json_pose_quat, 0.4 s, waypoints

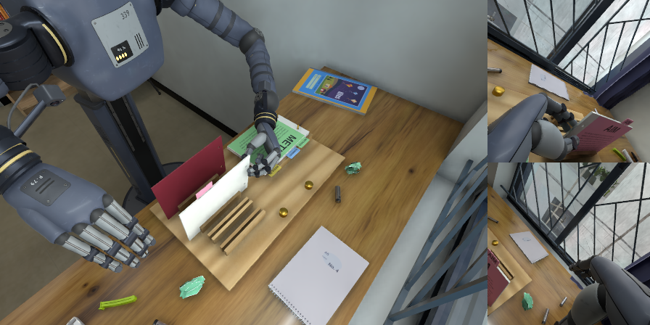R 460 -371 265, 18 1 -98, 98 8 18, 96, tips 15 -12 123, 21 106 124, 4 106 125, -13 107 122, -28 104 102. L 511 -67 103, -23 -95 -20, -97 22 8, 11, tips 15 -33 124, 24 -59 126, 7 -59 126, -10 -40 66, -21 -39 59. Camera 714 -415 630, -33 53 -78, 87 50 -3
{"right": {"position": [0.460, -0.371, 0.265], "rotation": [0.060, 0.673, 0.734, 0.065], "gripper": 0.096, "thumb": [0.015, -0.012, 0.123], "index": [0.021, 0.106, 0.124], "middle": [0.004, 0.106, 0.125], "ring": [-0.013, 0.107, 0.122], "little": [-0.028, 0.104, 0.102]}, "left": {"position": [0.511, -0.067, 0.103], "rotation": [0.512, 0.504, -0.589, 0.369], "gripper": 0.011, "thumb": [0.015, -0.033, 0.124], "index": [0.024, -0.059, 0.126], "middle": [0.007, -0.059, 0.126], "ring": [-0.010, -0.040, 0.066], "little": [-0.021, -0.039, 0.059]}}

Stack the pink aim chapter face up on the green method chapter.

{"right": {"position": [0.460, -0.370, 0.265]}, "left": {"rotation": [0.512, 0.505, -0.589, 0.369], "gripper": 0.000, "thumb": [0.015, -0.041, 0.124], "index": [0.024, -0.051, 0.126], "middle": [0.007, -0.052, 0.126]}}
